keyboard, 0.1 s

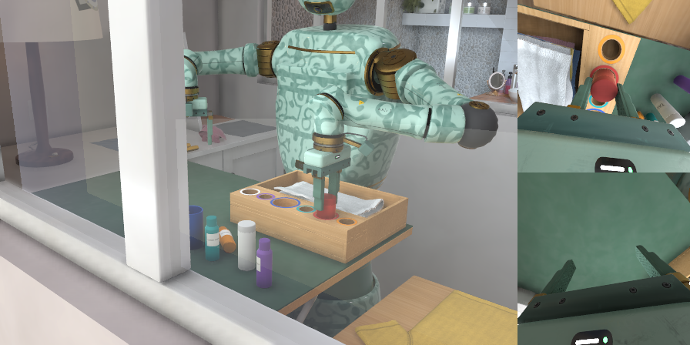R -198 367 1482, 0 100 0, 100 0 9, 110. L 150 407 1100, 0 100 1, -67 1 -74, 41. Base. Camera 517, 0 30 95, 100 -1 0

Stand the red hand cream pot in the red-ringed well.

R> x1 L> f2 w1 x3
